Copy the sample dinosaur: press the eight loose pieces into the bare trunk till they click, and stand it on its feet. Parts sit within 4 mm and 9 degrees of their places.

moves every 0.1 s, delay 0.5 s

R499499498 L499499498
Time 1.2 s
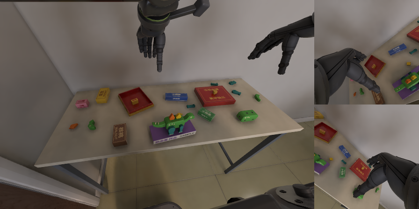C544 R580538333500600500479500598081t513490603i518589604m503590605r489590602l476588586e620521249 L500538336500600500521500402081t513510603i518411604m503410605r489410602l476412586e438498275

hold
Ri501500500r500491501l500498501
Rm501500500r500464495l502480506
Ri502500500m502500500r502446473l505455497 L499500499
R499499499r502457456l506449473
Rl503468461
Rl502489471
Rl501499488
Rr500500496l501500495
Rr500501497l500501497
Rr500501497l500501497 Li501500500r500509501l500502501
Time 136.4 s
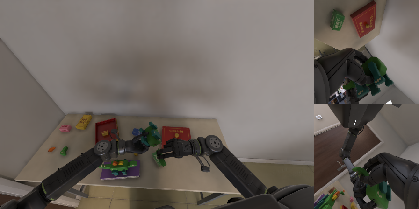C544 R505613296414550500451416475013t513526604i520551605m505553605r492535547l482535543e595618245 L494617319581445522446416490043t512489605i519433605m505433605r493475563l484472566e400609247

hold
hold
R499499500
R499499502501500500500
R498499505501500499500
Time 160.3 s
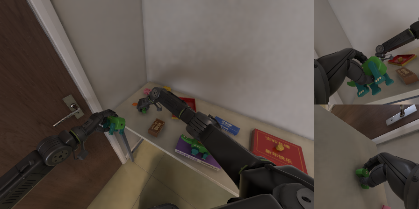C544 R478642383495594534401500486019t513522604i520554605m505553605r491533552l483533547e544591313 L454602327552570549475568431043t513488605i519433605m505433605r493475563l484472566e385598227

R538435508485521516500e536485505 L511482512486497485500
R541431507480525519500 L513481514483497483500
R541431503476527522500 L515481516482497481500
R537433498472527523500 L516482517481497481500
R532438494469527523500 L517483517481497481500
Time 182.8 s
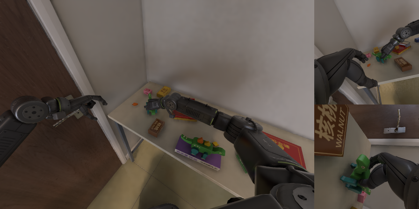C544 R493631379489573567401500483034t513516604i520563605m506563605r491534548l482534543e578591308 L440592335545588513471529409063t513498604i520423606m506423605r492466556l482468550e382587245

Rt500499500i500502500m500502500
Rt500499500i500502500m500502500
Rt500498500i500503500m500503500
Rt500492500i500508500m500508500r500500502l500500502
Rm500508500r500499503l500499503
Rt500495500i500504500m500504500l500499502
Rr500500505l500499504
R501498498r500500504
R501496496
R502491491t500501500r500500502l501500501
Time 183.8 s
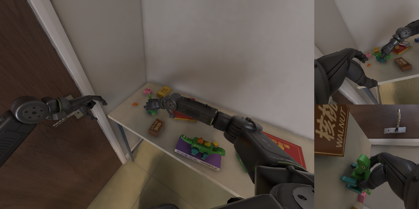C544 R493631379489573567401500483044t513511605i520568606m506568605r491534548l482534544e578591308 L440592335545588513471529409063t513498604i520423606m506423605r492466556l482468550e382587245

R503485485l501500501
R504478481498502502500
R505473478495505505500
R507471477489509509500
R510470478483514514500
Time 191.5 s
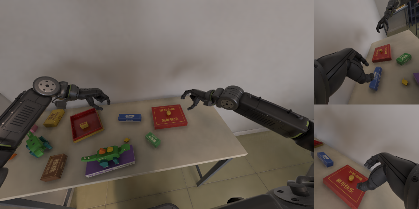C544 R538600356454588512468472590053t512506605i520572606m506572605r492534555l482533550e619573277 L441595346534594498423527442017t513482604i513441605m505463561r492466555l482467549e390583264

L517537483516538507500e511490514
L519544475517538507500e505494506
L522549467518536507500e499496501
L522550462517533506500e494495495
L520548461516527506500e492500492
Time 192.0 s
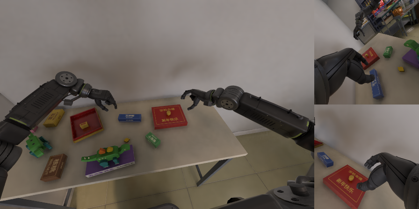C544 R538600356454588512468471590053t512506605i520572606m506572605r492534555l482533550e619573277 L445603348524597499403524493020t513483604i513438605m505463562r492466556l482467550e396573277

L516540464513521505500e493504492
L512530472510514503500e494507492
L508518481506509502500e498505497
L504509489
hold
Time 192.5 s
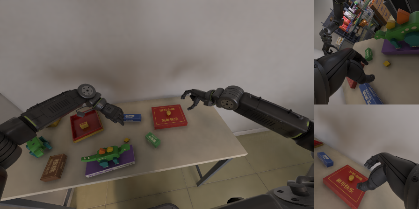C544 R538600356454588512468472590053t512506605i520572606m506572605r492534555l482533550e619573277 L453622338517598513411509545020t513483604i513438605m505463562r492466556l482467550e397570279

hold
hold
hold
hold
hold
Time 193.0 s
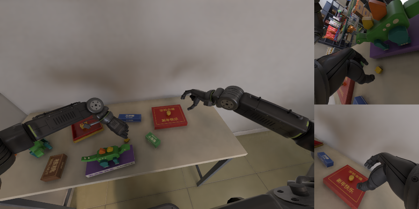C544 R538600356454588512468471590053t512506605i520572606m506572605r492534555l482533550e619573277 L457632329515597521420500560020t513483604i513438605m505463562r492466556l482467550e395571276

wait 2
L500502497500501500500
L500506496500502500500
L501511494500504500500
L501516494500504500500
L502520494500504500500
L503523496500504500500
L503522498
L503520500
L502515501
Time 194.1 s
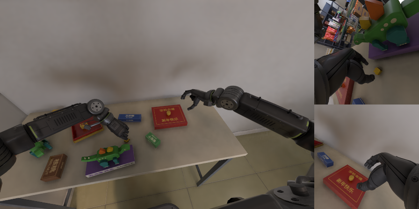C544 R538600356454588512468471590053t512506605i520572606m506572605r492534555l482533550e619573277 L458633328516597520421500561020t513483604i513438605m505463562r492466556l482467550e395572276

L502510501
L501505500
hold
hold
hold
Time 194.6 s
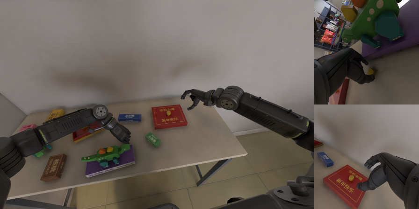C544 R538600356454588512468471590053t512506605i520572606m506572605r492534555l482533550e619573277 L459641327517597519424500565020t513483604i513438605m505463562r492466556l482467550e398577277

Lt500498500i500503500
Lt500495500i500505500
hold
Li500505500
Lt500496500i500506500
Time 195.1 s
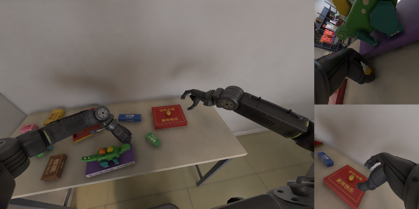C544 R537600356454588512468471590053t512506605i520572606m506572605r492534555l482533550e619573278 L459644328517597519424500565020t513483604i513438605m505463562r492466556l482467550e399578278

Li500506500
Lt500496500i501507499
Lt500497500i501508499
Lt500497500
Lt500499499i500503499
Lt500494498i501507498m500500499r500500499l500500499
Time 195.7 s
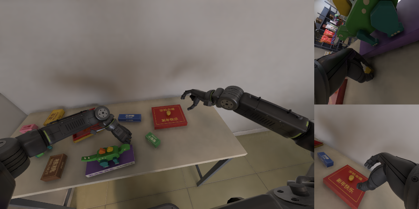C544 R537600356454588512468471590053t512506605i520572606m506572605r492534555l482533550e619573278 L459644328517597519424500565013t513478604i512441606m505463562r492466556l482467550e399578278

Lt501492498i502510497m500500497r500500497l501500498
hold
L498498499m500500497l501500498
L498494499m500500497r500500498l501500498
L498487499r500500498e497491501
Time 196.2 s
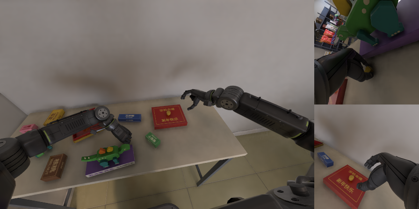C544 R537600356454588512468471590053t512506605i520572606m506572605r492534555l482533550e619573278 L460644328517597519424500565010t513476604i512444606m505463562r492466556l482467550e399578278

L499478499t500495499i500506499m500500497r500500498l500500498e496487502
L500470499t501497499i500504499r500500498e494485500
L500464499m500500499r500499499l500499499e494482501
L500457499l500499500
L500451499i500503499m500500501
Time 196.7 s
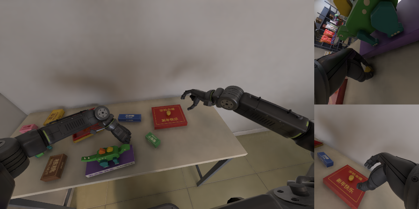C544 R537600356454588512468472590053t512506605i520572606m506572605r492534555l482533550e619573277 L459644328517597519424500565008t513475604i513446605m505463558r492467552l483467547e399578277

L500448499e494474501
L500450498t500495499i501504499e495468502
L499459498t500494499i501506499e496472501
L499469499t500493499m500500499r499499499l500500499e498479501
L500482499t500492498i501508498m500500498
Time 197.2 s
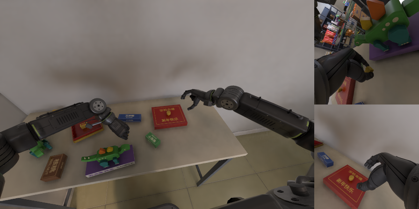C544 R538600356454588512468471590053t512506605i520572606m506572605r492534555l482533550e619573277 L459631328516597520424500565009t513476604i513446605m506463556r492466550l482466545e396572277

Lt500496499i500505499
Lt500497499i500504499m500500501
L499498499r500500501l500500501
L499499499
hold
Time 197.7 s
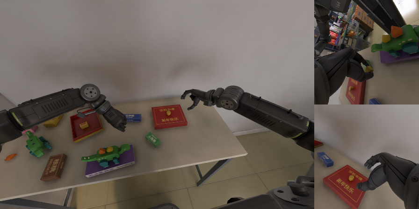C544 R537600356454588512468471590053t512506605i520572606m506572605r492534555l482533550e619573277 L459613328516597520424500565009t513475604i513445605m506463556r492465550l482466545e394561277

hold
hold
L499500498
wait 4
L500499499500499500500
L500499500500497501500
L501498501499494502500e500504499
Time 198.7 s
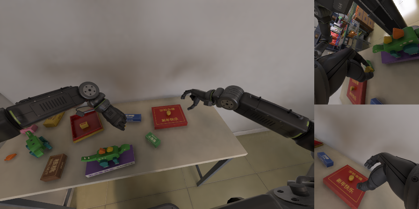C544 R538600356454588512468471590053t512506605i520572606m506572605r492534555l482533550e619573277 L459612328517597519424500565009t513476604i513445605m506463556r491465550l482466546e394560277

L502497502499491503500
L503496503498487504500e501508500
L503495504497482506500e502510501
L502494505496478507500e501513499
L500493507494473509500e502511500
L496492509492468510500e503511501
L492492510489463511500e504511502
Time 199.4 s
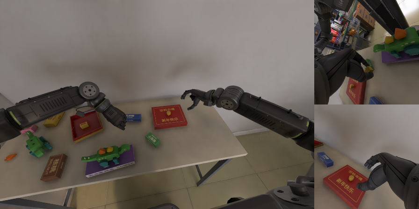C544 R537600356454588512468471590053t512506605i520572606m506572605r492534555l482533550e619573277 L459612328514597519421499561009t513476604i513445605m506463556r491465550l482466546e394560277

L486491511486457511500t501495499e504514501
L478491512481449511500t501494499i501506499e504513501
L467492513476440509500t501493498m500500499r500500499l501500499
L454493513469430506500t501492498i501508498r500500498
L439495512464419499500t501492498m500500498l500499498e484493485
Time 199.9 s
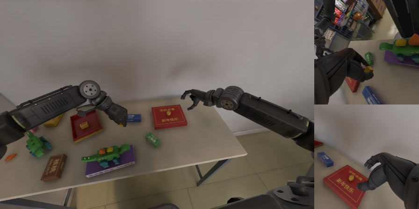C544 R538601356454588512468471590053t512506605i520572606m506572605r492534555l482533550e619573277 L459610331498599515406493534009t513476604i513445605m506463556r491465550l482466546e394564277

L424498509460410489500i501509497r500499498e475501471
L414501504463409480500m500499498e470518457
L415503498471419476500l500500499e473533449
L424505493480433477500e480540449
L434505490488447480500e487540453
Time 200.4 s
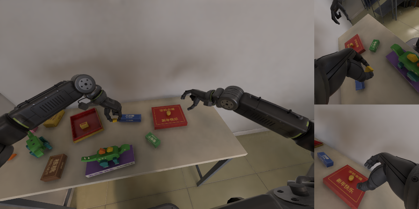C544 R537600356454588512468471590053t512506605i520572606m506572605r492534555l482533550e619573277 L451607335485598485405481476008t513475604i513445606m506463556r491465550l482466545e394568276

L443505489493456482500e493539457
L447504487496461484500e498538461
L444504484498462483500e500534458
L438504480500460483500e499528453
L433504476502460483500e499523449
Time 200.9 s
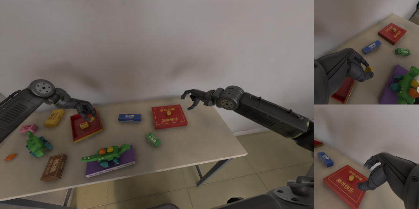C544 R538600356454588512468471590053t512506605i520572606m506572605r492534555l482533550e619573277 L421606337553573456479461410009t513475604i513446605m506462553r491464548l481465543e385574261

L433502473504461484500e500519449
L436501471505464486500e502516453
L440499471506467488500e504514457
L444498471506470490500e506513462
L449497471506473492500e508512467
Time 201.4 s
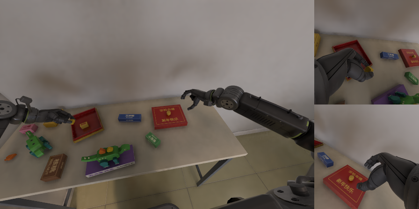C544 R538600356454588512468471590053t512506605i520572606m506572605r492534555l482533550e619573277 L402607334583555488517455413009t513475604i513446605m506462553r491464548l481465543e382588243

L454497472506476493500e509511472
L459496473506479494500e508510476
L465496476505482496500e508509481
L472496480504485497500
L480497485503489498500
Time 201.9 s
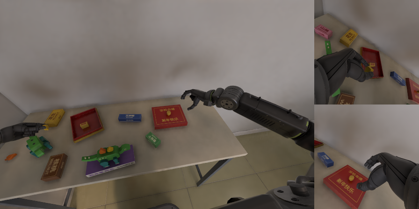C544 R538600356454588512468471590053t512506605i520572606m506572605r492534555l482533550e619573278 L373607324585535539552452429009t513475604i513446605m506462553r491464548l481465543e383595225

L489498491
Lt500493498i501506499r500499499
L499499498t500496499i501503499
Lm500501502r500501501l501500501
Lr500501502l501501502
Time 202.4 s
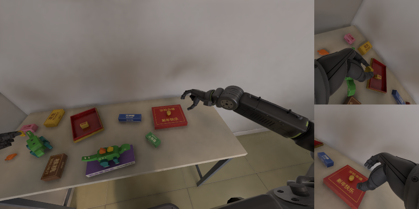C544 R538600356454588512468471590053t512506605i520572606m506572605r492534555l482533550e619573278 L357606316574525563566451443009t513475604i513446605m506462553r491464548l481465543e386599215

Lm500501503r500501503
hold
hold
hold
L502498499
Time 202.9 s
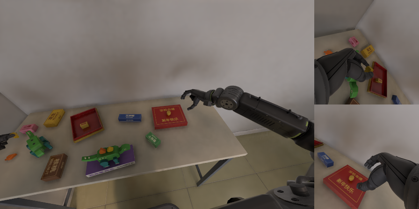C544 R538600356454588512468472590053t512506605i520572606m506572605r492534555l482533550e619573278 L353605313569523569569451447009t513475604i513445605m506462554r492464547l481465543e387599213

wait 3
L500498499
hold
L500503499500499500500
L501512499
L501524499
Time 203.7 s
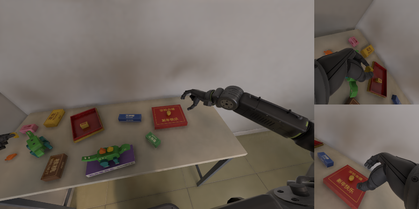C544 R538600356454588512468471590053t512506605i520572606m506572605r492534555l482533550e619573278 L353605313569523569569451447008t513475604i513445605m506464556r492465550l482466545e387599213

L501531500
L501531500
L501525500
L501516499
hold
hold
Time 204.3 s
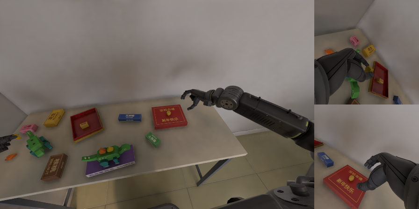C544 R538600356454588512468471590053t512506605i520572606m506572605r492534555l482533550e619573278 L353609313568523569570451447008t513475604i513445605m506464556r492465550l482466545e388601213

hold
hold
hold
hold
hold
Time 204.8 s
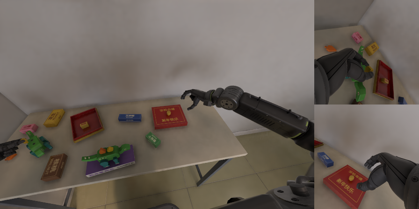C544 R538600356454588512468471590053t512506605i520572606m506572605r492534555l482533550e619573278 L353617313568522569570451447008t513475604i513445605m506464556r492465550l482466545e391604215

hold
L501500500
L501502501
L502504502500501500500
L503506503500502500500
L503508504500502499500
L503510504500502499500
L502510502
L502510501
L501508500
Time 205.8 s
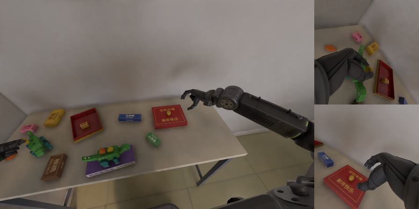C544 R538600356454588512468471590053t512506605i520572606m506572605r492534555l482533550e619573278 L354619314569523569569451447008t513475604i513445605m506464556r492465550l482466545e391604215

L501507499
L500506499
hold
L500502499
hold
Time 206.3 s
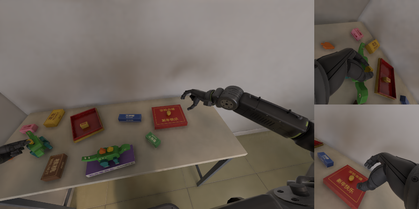C544 R538600356454588512468471590053t512506605i520572606m506572605r492534555l482533550e619573278 L355623315571522567568450445008t513475604i513445605m506464556r492465550l482466545e391605218

L501500499
hold
hold
hold
Lt500498500i500502500
